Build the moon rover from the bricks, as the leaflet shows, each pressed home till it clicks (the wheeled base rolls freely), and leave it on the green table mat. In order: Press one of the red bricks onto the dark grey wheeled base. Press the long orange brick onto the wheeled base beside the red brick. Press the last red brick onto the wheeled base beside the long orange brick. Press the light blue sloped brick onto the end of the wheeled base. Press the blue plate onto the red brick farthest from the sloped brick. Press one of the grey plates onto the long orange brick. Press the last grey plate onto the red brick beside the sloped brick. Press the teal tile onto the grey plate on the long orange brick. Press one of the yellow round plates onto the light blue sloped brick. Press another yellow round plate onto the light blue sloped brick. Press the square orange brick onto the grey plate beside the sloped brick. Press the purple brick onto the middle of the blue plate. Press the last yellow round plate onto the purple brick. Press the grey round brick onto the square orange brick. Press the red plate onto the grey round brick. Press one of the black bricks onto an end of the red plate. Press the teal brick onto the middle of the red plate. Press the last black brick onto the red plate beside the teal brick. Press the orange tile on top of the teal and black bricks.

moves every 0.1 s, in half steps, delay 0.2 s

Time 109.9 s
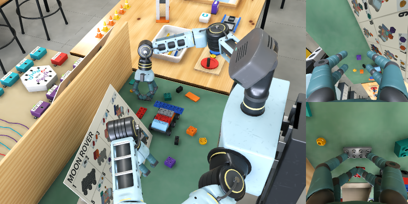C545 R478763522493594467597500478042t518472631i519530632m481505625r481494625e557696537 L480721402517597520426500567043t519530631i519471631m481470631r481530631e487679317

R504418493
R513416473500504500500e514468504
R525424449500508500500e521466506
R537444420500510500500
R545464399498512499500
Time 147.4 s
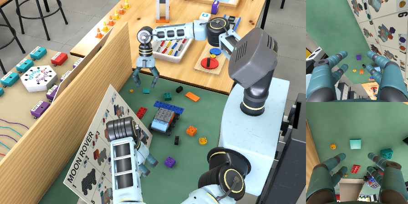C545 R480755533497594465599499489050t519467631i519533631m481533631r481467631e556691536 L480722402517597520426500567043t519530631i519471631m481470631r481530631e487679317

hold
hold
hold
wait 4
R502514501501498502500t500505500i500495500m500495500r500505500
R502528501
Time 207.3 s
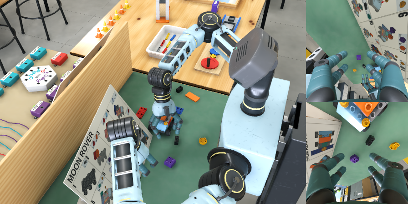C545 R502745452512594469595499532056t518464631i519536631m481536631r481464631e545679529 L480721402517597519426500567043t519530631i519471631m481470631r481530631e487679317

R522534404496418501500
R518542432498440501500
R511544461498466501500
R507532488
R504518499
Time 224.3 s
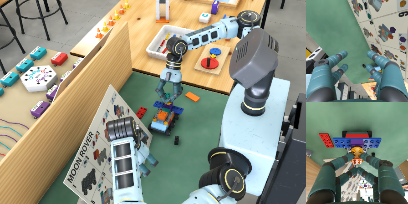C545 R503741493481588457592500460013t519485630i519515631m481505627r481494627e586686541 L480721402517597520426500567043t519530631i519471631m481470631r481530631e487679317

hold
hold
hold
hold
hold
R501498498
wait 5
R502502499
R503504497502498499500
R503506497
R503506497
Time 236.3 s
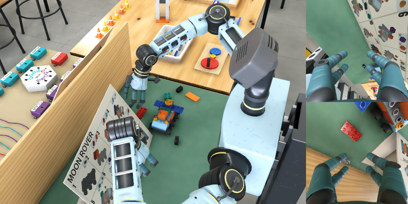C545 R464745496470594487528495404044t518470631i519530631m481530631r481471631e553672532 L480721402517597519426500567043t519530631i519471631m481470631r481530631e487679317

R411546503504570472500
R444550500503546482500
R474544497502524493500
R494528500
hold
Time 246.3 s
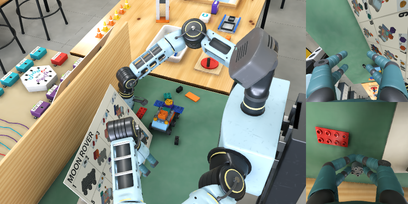C545 R459764492488599503477500403000t519492625i519503623m481520630r481480630e531678517 L480721402517597520426500567043t519530631i519471631m481470631r481530631e487679317

Rt500490504i500513506m500492498r500508498
Rt500488504i500517506m500498499r500502499
Rt500498501i500503501m500486495r500514495
Rt500512495i500484492m500472488r500528488
Rt500518492i500474486m500466483r500534483
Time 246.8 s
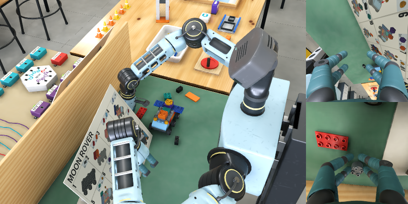C545 R460764492488599503477500403017t519482630i519515629m481522631r481478631e531678517 L480722402517597520426500567043t519530631i519471631m481470631r481530631e487679317

Rt500507496i500488493m500475489r500525489
R502498499t500486504i500515505m500496498r500504498
Rt500473506i500532508m500513501r500487501
R502494499t500474505i500533508m500516501r500484501
R502480499500498500500i500523504m500517501r500483501
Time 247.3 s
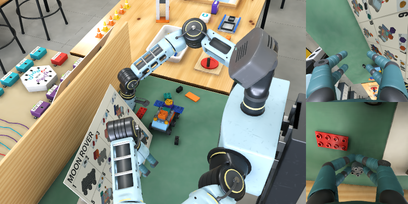C545 R460764492488599503477500403000t519489626i519504623m481521630r481479630e531678517 L480722402517597520426500567043t519530631i519471631m481470631r481530631e487679317

R500460500501494502500m500508500r500491500
R494448500500476506500r500497500
R487446498501454510500t500501500i500501500
R482456497501434516500t500501500m500499500r500501500
R479468498499424519500
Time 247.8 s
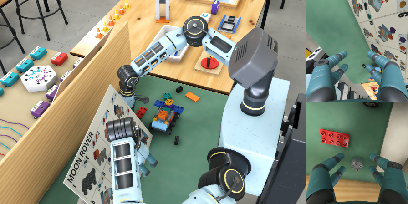C545 R459759492487599502481500402056t519463631i519536631m481537631r481463631e532676517 L480722402517597520426500567043t519530631i519471631m481470631r481530631e487679317

R479476498497418520500
R479480498495418518500
R479486500493418519500
R482496501491424517500
R486512502491444513500
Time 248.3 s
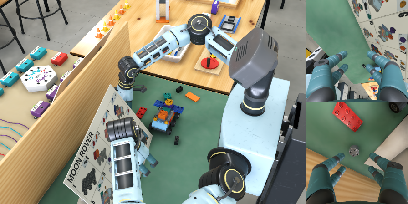C545 R454752491476597489539500408056t519464631i519536631m481536631r481464631e537679523 L480722402517597520426499567043t519530631i519471631m481470631r481530631e487679317

R494526502494466508500
R500526500
hold
hold
R502500499
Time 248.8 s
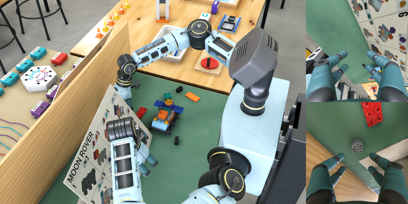C545 R451755491475594477566499425056t519464631i519536631m481536631r481464631e537685524 L480722402517597520426500567043t519530631i519471631m481470631r481530631e487679317

hold
hold
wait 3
R504514499501498502500t500505500i500495500m500495500r500505500
R506530498501496502500
R506540498t500505500i500495500m500495500r500505500
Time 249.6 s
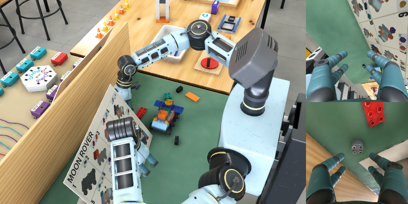C545 R451755491475594477566499425056t519464631i519536631m481536631r481464631e537685524 L480722402517597520426500567043t519530631i519471631m481470631r481530631e487679317

R506536500i500496499m500496499r500504499
R504524501500498500500t500510498i500486497m500486497r500514497
Rt500504499i500494499m500494499r500506499
Rt500499500i500501501m500501501r500499501
hold
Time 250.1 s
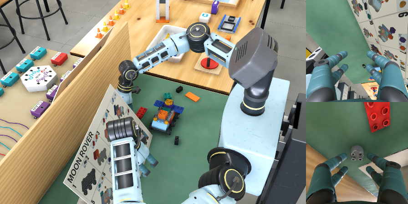C545 R452762490474594477567500426040t519471631i519528631m481528630r481471631e536688524 L480722402517597520426500567043t519530631i519471631m481470631r481530631e487679317

Ri500505501m500505501
Rr500498500
Rt500512500i500488500m500488500r500512500
Rt500512500i500488500m500488500
Rt500512500i500488500m500488500r500513500
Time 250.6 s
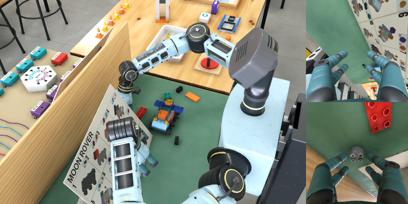C545 R452762491475594477568500426042t519471631i519529631m481529631r481471631e536688524 L480722402517597520426500567043t519530631i519471631m481470631r481530631e487679317

Rt500504498i500492497m500494497r500506497
Rt500512495i500478491m500483492r500517492
Rt500521490i500466482m500473485r500527485
Rt500523489i500465481m500474485r500526485
Rt500525489i500463480m500480489r500520489
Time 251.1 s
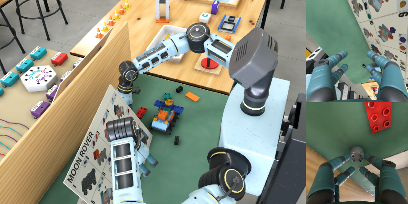C545 R452762491475594477568500426025t519479631i519521631m481506626r481494626e536688524 L480722402517597520426500567043t519530631i519471631m481470631r481530631e487679317

Rr500519489
hold
Rr500519488
hold
R502494499
R502476499
R502452499
R502418499
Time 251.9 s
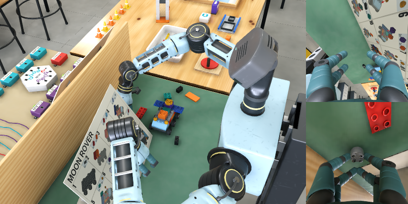C545 R452762490475594477568500426025t519480630i519521631m481505626r481495626e536688524 L480722402517597520426500567043t519530631i519471631m481470631r481530631e487679317

R502392499e510450499
R502376499
R506372498
R520374496500496500500
R539380491500490500500
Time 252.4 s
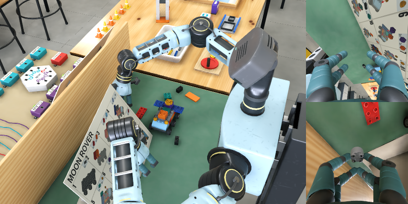C545 R452743490474594477568500426025t519480630i519521631m481505626r481495626e539678524 L480722402517597520426500567043t519530631i519471631m481470631r481530631e487679317

R571402485500482500500
R598426479499474498500
R620452475499468498500
R629466472499464498500
R633474471499464498500e581498534
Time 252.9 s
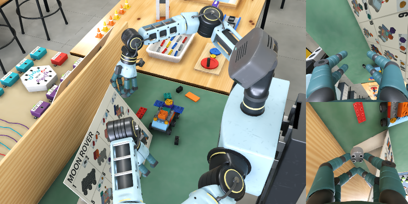C545 R463722488476594475575501434025t519480630i519521631m481505626r481495626e550671530 L480722402517597520426500567043t519530631i519471631m481470631r481530631e487679317

R633480471499464498500e580502531
R626496473499466496500
R612518475501470496500
R578550483499478496500
R545576489
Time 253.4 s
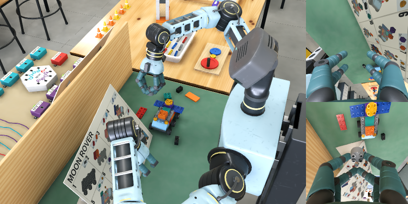C545 R488718482482594470588502452025t519480630i519521631m481505626r481495626e565672536 L480721402517597520426500567043t519530631i519471631m481470631r481530631e487679317

R520592496499494498500
R508594498
R506582498
R504562499
R504538499t500524490i500462479m500481488e496508501
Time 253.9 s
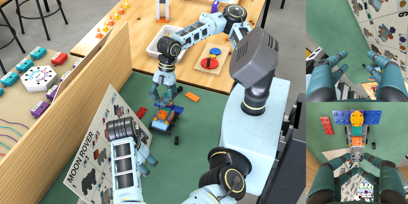C545 R497734480486594469592500460025t519480630i519521631m481505626r481495626e569679539 L480722402517597520426500567043t519530631i519471631m481470631r481530631e487679317

Re498498499
hold
hold
hold
hold
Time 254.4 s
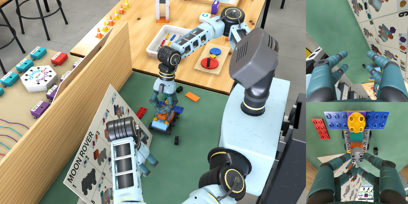C545 R498741480486594469592500461025t519480630i519521631m481505626r481495626e569680539 L480722402517597520426500567043t519530631i519471631m481470631r481530631e487679317

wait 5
R499502498499500498500
R499504496
hold
R499502498499500498500
R502502499
R502504499
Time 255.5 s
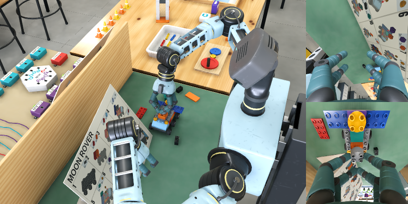C545 R497741480487594469592499460025t519480630i519521631m481505626r481495626e568680539 L480721402517597520426500567043t519530631i519471631m481470631r481530631e487679317

R502504499
R502504499
R502506499
R502508499
R502510499
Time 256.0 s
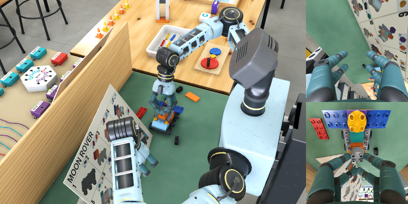C545 R497742480488594468592499460025t519480630i519521631m481505626r481495626e567680539 L480721402517597520426500567043t519530631i519471631m481470631r481530631e487679317

R502512499
R502514499
R502514499
R502512499
R502510499
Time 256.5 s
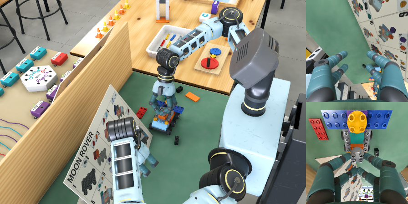C545 R497744480488594469592499461024t519480630i519521631m481505626r481495626e567681539 L480721402517597520426499567043t519530631i519471631m481470631r481530631e487679317

R502504499
R502500501
hold
R502500501
hold
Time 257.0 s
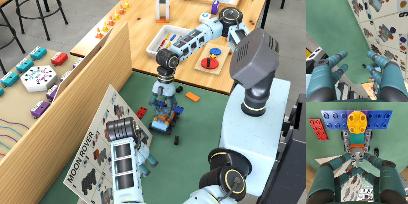C545 R497744480488594469592499460024t519480630i519521631m481505626r481495626e567681539 L480722402517597520426500567043t519530631i519471631m481470631r481530631e487679317

hold
hold
R502500499t500515495i500475489m500488493r500512493
R502498501t500503499i500496499m500498499r500502499
Rt500498500i500502500m500502500r500498500
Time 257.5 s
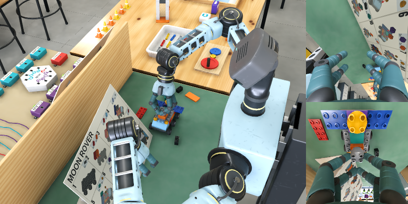C545 R497744480488594469592499460025t519480630i519521631m481505626r481495626e567681539 L480721402517597520426500567043t519530631i519471631m481470631r481530631e487679317

R502494499t500496500i500503500m500504500r500497500
R504476499t500492500i500507500m500512502r500488502
R502454499500496500500t500479500i500520499m500528504r500473504
R495438506500482500500t500474500i500526499m500536504r500463504
R485440513500462500500t500481501i500520500m500531503r500469503
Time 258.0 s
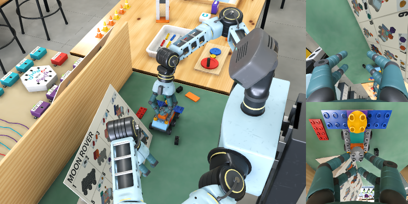C545 R497743480488594468592499460033t519475630i519525631m481510627r481490627e568681539 L480721402517597520426500567043t519530631i519471631m481470631r481530631e487679317

R475466520500438500500t500491500i500510500
R467496529500420500500r500491500
R462520532498410501500m500504500e432508481
R461528537499408502500
R461530537499406502500r500498500
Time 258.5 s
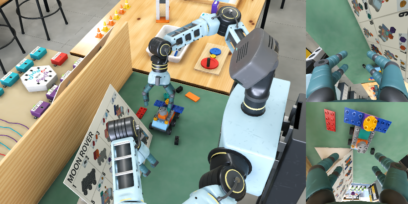C545 R493734484500594466600498496081t519451631i519548631m481547632r481453632e560679536 L480721402517597520426499567043t519530631i519471631m481470631r481530631e487679317

R463530538501406502500
R462530540501404502500
R460530541501406502500
R459530543501406502500
R460532541501408502500
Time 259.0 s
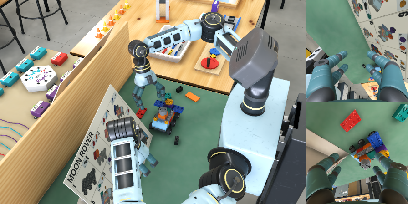C545 R485740492522594472580499561081t519451631i519548631m481548632r481451632e544683529 L480721402517597520426499567043t519530631i519471631m481470631r481530631e487679317

R467546535501422502500
R476562526501442502500e456524465
R488568516502466501500
R497560509
R501538504
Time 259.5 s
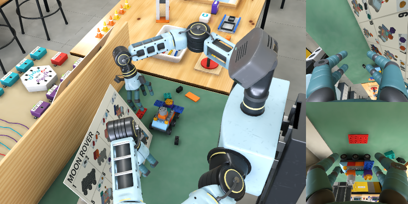C545 R478748499533593486537501593081t519451631i519548631m481548632r481451632e535687522 L480722402517597520426499567043t519530631i519471631m481470631r481530631e487679317

R502518501501500504500
R502506499
hold
hold
hold
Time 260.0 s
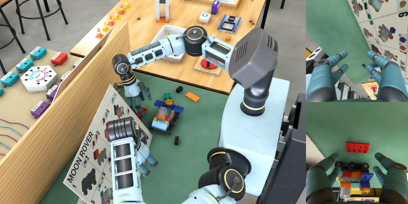C545 R477756500533594489531500595081t519451631i519548631m481548632r481451632e533690521 L480721402517597520426499567043t519530631i519471631m481470631r481530631e487679317

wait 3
R508514500500510500500t500505500i500496500m500497500r500504500
R512528499500520500500
R512538499499520498500t500505500i500496500m500497500
R510536499i500497500m500497500r500504500
R506526498500506500500t500504500i500496500m500496500r500504500
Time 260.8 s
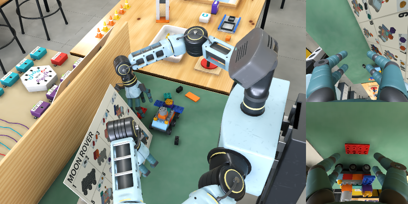C545 R478760500532594487539500592074t519455631i519545631m481546632r481454632e534691522 L480722402517597520426500567043t519530631i519471631m481470631r481530631e487679317

Rt500510499i500486499m500486499r500514499
Rt500503500i500496500m500497500r500504500
Rt500497501i500502500m500502500r500498500
Rt500494501r500494500
hold
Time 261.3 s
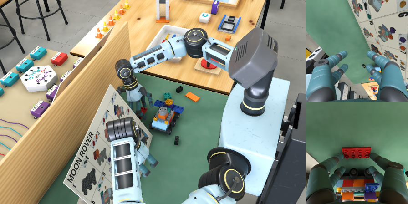C545 R478763500532594486541500591059t519462631i519537631m481538631r481462631e534693522 L480722402517597520426500567043t519530631i519471631m481470631r481530631e487679317

Rt500508500i500492500m500493500r500508500
Rt500511500i500488500m500489500r500511500
R502498499t500511500r500511500
Rt500512500i500488500m500488500r500512500
Rt500499500i500488500m500487500r500512500
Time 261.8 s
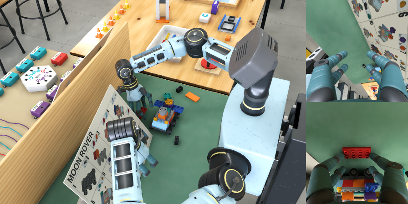C545 R478763500532594486541500591053t519465632i519534631m481536632r481465631e534693522 L480722402517597520426500567043t519530631i519471631m481470631r481530631e487679317

Rt500496499i500500499m500487499r500513499
Rt500503499i500498499m500493499r500506499
Rt500511498i500490497m500494497r500506497
Rr500503498
Ri500489498r500503499
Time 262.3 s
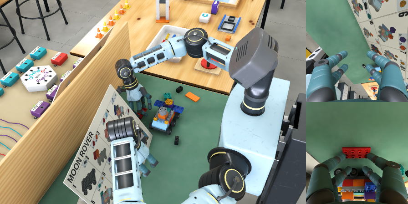C545 R478763500532594486541500591044t519469631i519530631m481520631r481480630e534693522 L480722402517597520426500567043t519530631i519471631m481470631r481530631e487679317

Rt500509499i500488498m500497499r500503499
Ri500487497m500497499r500504499
R502498501t500510498i500485497m500496499r500504499
Rt500511498i500484497m500496499r500505499
Rt500512497i500483496m500495499r500505498
Rt500513497i500481495m500495498r500505498
